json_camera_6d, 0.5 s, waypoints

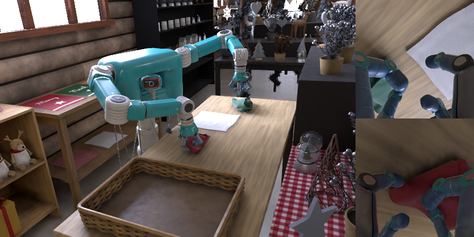R 64 129 1366, 17 87 47, 61 -47 64, 42, tips 0 -27 120, 19 0 91, 0 28 123, -19 0 91. L 351 -141 1666, 7 93 36, -36 36 -86, 37, tips 0 27 120, 19 0 91, 0 -23 123, -19 0 91. Base. Camera 1445, -7 -93 -36
{"right": {"position": [0.064, 0.129, 1.366], "rotation": [-0.775, -0.178, 0.607, 0.609, -0.469, 0.640], "gripper": 0.042, "thumb": [0.000, -0.027, 0.120], "index": [0.019, 0.000, 0.091], "middle": [0.000, 0.028, 0.123], "ring": [-0.019, 0.000, 0.091]}, "left": {"position": [0.351, -0.141, 1.666], "rotation": [0.931, 0.073, -0.357, -0.359, 0.359, -0.862], "gripper": 0.037, "thumb": [0.000, 0.027, 0.120], "index": [0.019, 0.000, 0.091], "middle": [0.000, -0.023, 0.123], "ring": [-0.019, 0.000, 0.091]}, "base": [0.000, 0.000, 0.000]}

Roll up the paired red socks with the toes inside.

{"right": {"position": [0.065, 0.147, 1.373], "rotation": [-0.775, -0.175, 0.608, 0.607, -0.474, 0.637], "gripper": 0.042, "thumb": [0.000, -0.025, 0.118], "index": [0.019, 0.000, 0.091], "middle": [0.000, 0.028, 0.123], "ring": [-0.019, 0.000, 0.091]}, "left": {"position": [0.351, -0.141, 1.667], "rotation": [0.929, 0.065, -0.363, -0.362, 0.347, -0.865], "gripper": 0.037, "thumb": [0.000, 0.027, 0.120], "index": [0.019, 0.000, 0.091], "middle": [0.000, -0.023, 0.123], "ring": [-0.020, 0.000, 0.091]}, "base": [0.000, 0.000, 0.001]}
